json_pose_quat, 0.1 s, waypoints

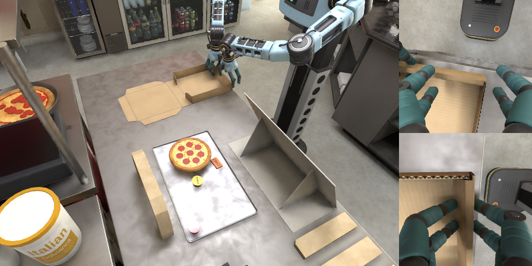R 437 -172 25, 0 1 -100, -100 -2 0, 17, tips 19 -18 129, 19 15 128, -19 15 129, -19 -18 129. L 429 -34 66, -22 -15 -96, -15 98 -12, 87, tips 19 52 131, 19 -51 131, -19 -51 131, -19 52 131. Base. Camera 1046 867 811, -30 -61 -73, -90 44 0
{"right": {"position": [0.437, -0.172, 0.025], "rotation": [0.003, -0.715, 0.699, 0.001], "gripper": 0.017, "thumb": [0.019, -0.018, 0.129], "index": [0.019, 0.015, 0.128], "middle": [-0.019, 0.015, 0.129], "ring": [-0.019, -0.018, 0.129]}, "left": {"position": [0.429, -0.034, 0.066], "rotation": [0.118, 0.070, -0.988, 0.067], "gripper": 0.087, "thumb": [0.019, 0.052, 0.131], "index": [0.019, -0.051, 0.131], "middle": [-0.019, -0.051, 0.131], "ring": [-0.019, 0.052, 0.131]}, "base": [0.000, 0.000, 0.000]}

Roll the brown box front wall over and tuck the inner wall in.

{"right": {"position": [0.436, -0.172, 0.022], "rotation": [0.002, -0.714, 0.700, 0.001], "gripper": 0.001, "thumb": [0.019, -0.010, 0.126], "index": [0.019, 0.004, 0.124], "middle": [-0.019, 0.003, 0.123], "ring": [-0.019, -0.001, 0.122]}, "left": {"position": [0.442, -0.012, 0.064], "rotation": [-0.002, 0.078, -0.988, 0.135], "gripper": 0.086, "index": [0.019, -0.052, 0.131], "middle": [-0.019, -0.051, 0.130], "ring": [-0.019, 0.051, 0.131]}}
